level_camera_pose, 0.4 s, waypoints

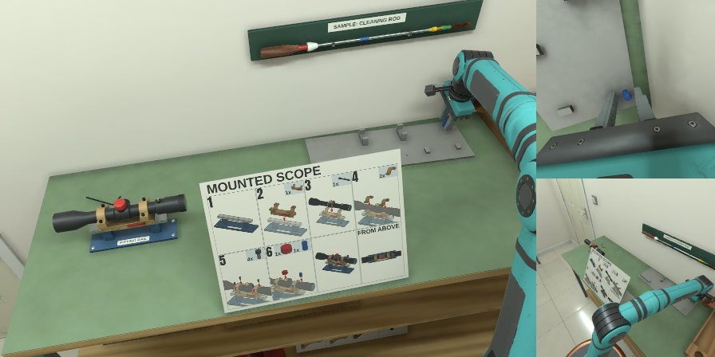R 475 878 1058, -4 97 24, -15 -24 96, 30. Base. Camera 1757, -5 72 70, 100 7 0
R619719514496597524485476596030 B500500500

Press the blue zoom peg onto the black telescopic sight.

R619719514496597524485476596000
